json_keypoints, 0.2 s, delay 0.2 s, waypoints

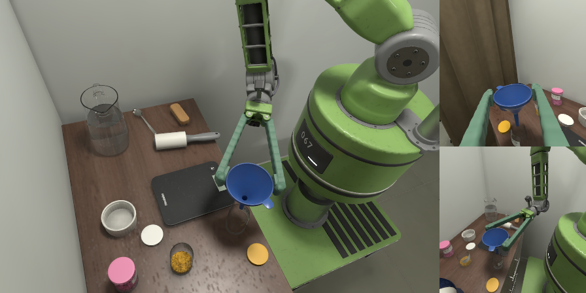R 448 76 228, 49 85 -19, 86 -50 0, 114. Camera 721 376 836, -32 -54 -78, -92 39 11
{"arm": {"points": [388.4, -25.6, 250.2, 390.0, 109.9, 227.4, 505.5, 42.6, 228.0]}}

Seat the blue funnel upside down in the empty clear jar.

{"arm": {"points": [389.3, -26.1, 200.4, 391.3, 108.4, 177.7, 504.2, 43.9, 177.7]}}
